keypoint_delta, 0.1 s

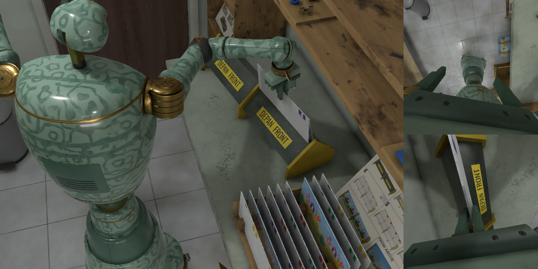R 262 1115 1180, 12 99 5, -88 13 -45, 9. L -430 963 1364, 0 100 0, 99 0 -16, 110. Base. Camera 1357, -1 74 67, 100 2 0

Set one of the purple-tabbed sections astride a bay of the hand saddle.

R524513511475505488482499492 L501500500 B500500500
